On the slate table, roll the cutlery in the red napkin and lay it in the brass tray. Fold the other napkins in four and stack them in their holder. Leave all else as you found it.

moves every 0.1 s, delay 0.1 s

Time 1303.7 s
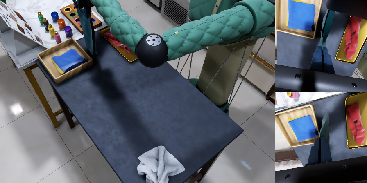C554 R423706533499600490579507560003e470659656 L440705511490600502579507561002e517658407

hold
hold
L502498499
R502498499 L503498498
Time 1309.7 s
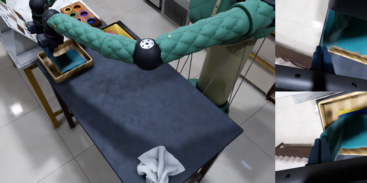C554 R375738495480595475576531557003e450673619 L392737474471595486575531558002e515669413

R519505513 L519505512
R520504514 L520503513
R520504513 L520504513
R519506513 L520506513e499507504
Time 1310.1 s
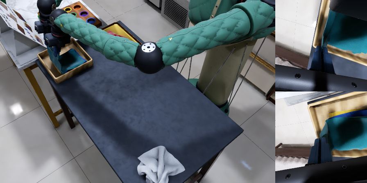C554 R383741501480595475576531557003e453674626 L399739479471595486575531558002e516671410

R518507512 L519507512e499506504
R518508513 L518506512
R518508513500500501500 L518508512500500501500
R518509512 L518509512
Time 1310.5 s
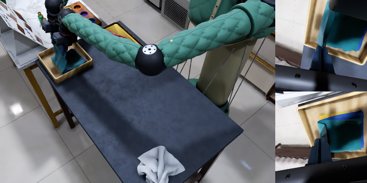C554 R390745506479595475576532557003e457675633 L406743485471595486575532558002e517672409

R517510511499500501500 L517509510499500501500
R516511510499500501500 L516510509
R514512509 L515511509499500501500
R513513508499500501500e503504504 L514512508
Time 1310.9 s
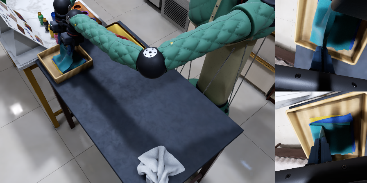C554 R396750511478594474576533556003e460676639 L413748489469594485574533558002e518675408

R512514508499500501500 L513513508499500501500
R511514508499501502500 L512513507499500502500
R511514507499500502500 L511512506499500502500e498507506
R509512506499500502500 L509512505499500502500
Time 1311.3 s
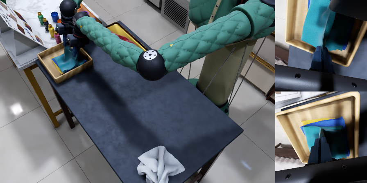C554 R401756514476593473575536556003e463677643 L417754492467593484574536557002e518678408

R508512505499500502500 L508512505498500502500
R507512504499500502500 L508512504498500502500
R506511504499500502500 L507511503
R505510503499500502500 L506510503499500502500
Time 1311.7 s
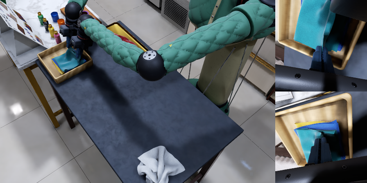C554 R403762516473592471574539555003e465679645 L420760494465592482573539557002e518680409

R504506502 L504506502
R503503501499500501500 L503503501
hold
hold
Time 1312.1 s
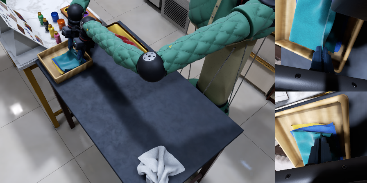C554 R404764516472591470573540554003e465680646 L420763495464591481572540556002e518682409

L502498499
hold
R501499500
L502499500499499501500
R502500501
R503502501500501501500e498502496 L503500501499500501500
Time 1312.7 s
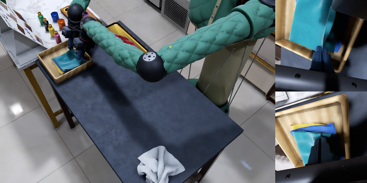C554 R404765516472591470573540554003e466680646 L420763495463591480572541557002e518682410

R503503501499501502515e498501496 L503501501499500501515
R504500502 L505500502
R505496503500500500521 L505496502500500500522
R505489503501499499500 L505489502501500499500
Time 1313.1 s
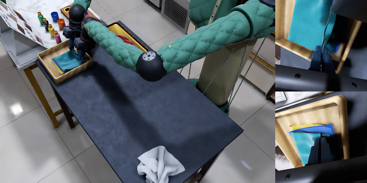C554 R405766517471590469573542553015e466680647 L421764496463591480571542556024e518682410

R505482502502500498503 L505483502502500498503
R504478502503500497500 L505480502503500497500
R503476500504500496503 L504478500503501496500
R503473497505500494500 L504476497504501494500
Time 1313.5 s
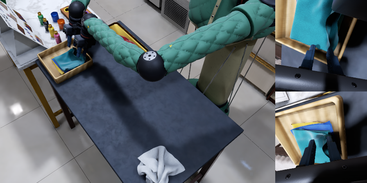C554 R406759518474592472574538555029e466677648 L423757496466592482573538557027e519679408

R504470495505500493500 L505473494506500493503e501491495
R504470494506499493500 L506475491506500493500e501493495
R505475494506499493500 L506478491505500493500
R504481494504500494500 L506485493504500494500
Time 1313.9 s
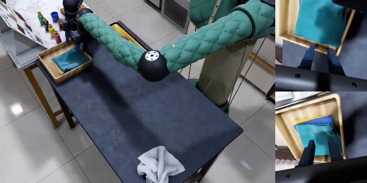C554 R407748516483596479577526558030e463674643 L424747494475596489576526559030e520675403

R503488497502500497500 L504490496503500497500
R502493499501500499500 L503495498
hold
hold
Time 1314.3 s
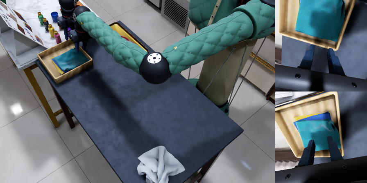C554 R408744515487597482578521559030e462673642 L425744492479598493577521560030e521675402

hold
L501498499
hold
R502499499 L501498499
L501498499
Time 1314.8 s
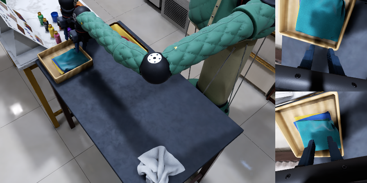C554 R408744515487598482578521559030e462673642 L425744492479598493577521560030e521675402

R501498499
hold
hold
R505497496501499500500 L505497496500500499500
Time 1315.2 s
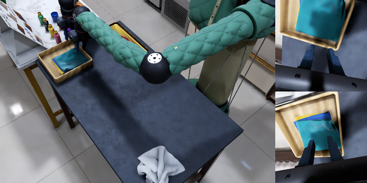C554 R408744515487598482578521559030e461673642 L425744492479598493577521560030e521675402

R509495491502497500500e492499486 L509495491
R515492482503495500500 L517492482500501498500
R520489474503493500500 L524490474500501497500
R526489468504491500500 L530489466500500496500
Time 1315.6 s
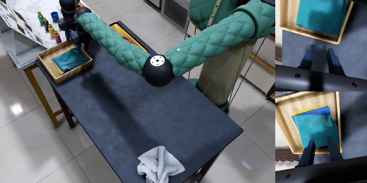C554 R413742508489598484574519564030e458672636 L431742485482598493578519559030e526674395

R528488464505489500500 L534488463500500496500e521495469
R529488462506488501500e482500461 L535488462501501496500e523494468
R529488461505488501503e482498458 L535488462500501496500e525496469
R529490460504488500500e483500456 L536490460500500496500e528496468
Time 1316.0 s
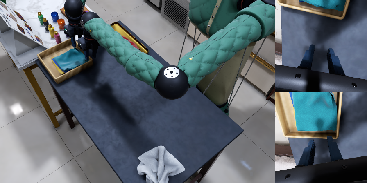C554 R426737490490599490560514578030e451671622 L447737467488599493580514559030e537670379

R528491461504488499500e485502456 L536492461500500496500
R529493460504487499500e486504454 L536493460501501496500
R528494459504487500500e487502452 L535494461501501497503
R528497458503486500500e489504452 L536497460501500497500
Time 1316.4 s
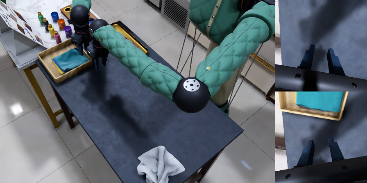C554 R436735476492600494547509588033e446671605 L459735452492599494581510558030e551668364

R527497457502486499500e491504450 L536498460501500497500
R526498458502486499500e493505450 L536499461501501498500
R526499457502485499500e494504448 L536499461501501498500
R527500456502485499500e496505446 L536499461
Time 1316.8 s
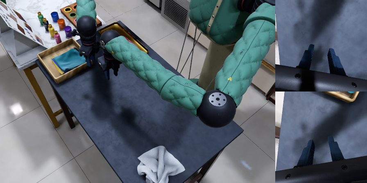C554 R447735457495600496527505596033e442672585 L474735435494600496581507558033e569667352

R526499456501485500500e498504448 L535499461501501498500
R526500455501484500500e500504446 L536500460501501498500
R526501456501483499500e502505446 L537501460
R526501457502483499500 L536501462501500498500
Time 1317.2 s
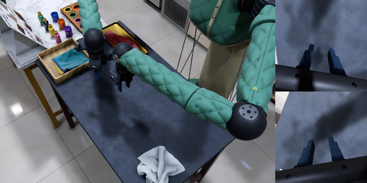C554 R457736438497600498504503600033e442672565 L489735419496600497582505557033e589666342

R526501456501483499500 L536501462501501498500
R525501456501484499500 L535501462
R525501457501484499500 L535502462500501499500
R526502457500484500500 L535502462501500498500e544498491
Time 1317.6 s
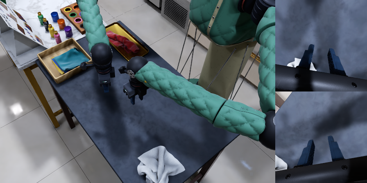C554 R468737419499600500480500598033e445673543 L504737401498600499583503556033e611667335

R525502457500485500500 L534502463
R525502456500485499500 L534502461500500499500
R525502457500485499500 L534503462500501499500
R527504457500486499500 L534504461
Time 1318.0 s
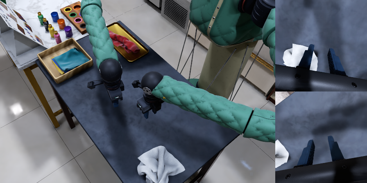C554 R478738400500600500458500591033e451674523 L518738385500600500583500556033e632666332

R526505458500487500500 L533504462e541499500
R527508457499488500500 L533507461e542498501
R526510458499489500500 L532511461e537500503
R525516461499490499500 L530516463e534502503
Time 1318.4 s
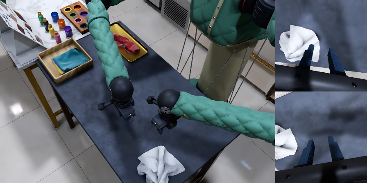C554 R489742381500600501443500582033e461676505 L532742368500600500583500555033e652665333

R524520461498490499500 L528520464499500501500
R524525463498491499500 L528524466
R522524464498492500500 L526525467499500501500
R521526469498494500500 L524525470499500501500
